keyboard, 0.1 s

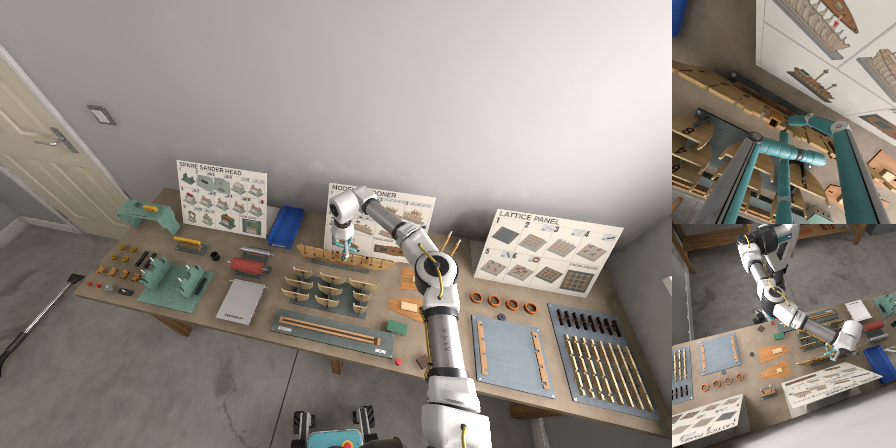R 21 950 599, 0 100 0, 98 0 -21, 40, tips 0 53 154, 12 7 200, -11 7 200. Camera 1029, 0 78 62, 100 0 0

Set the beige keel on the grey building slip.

> x1
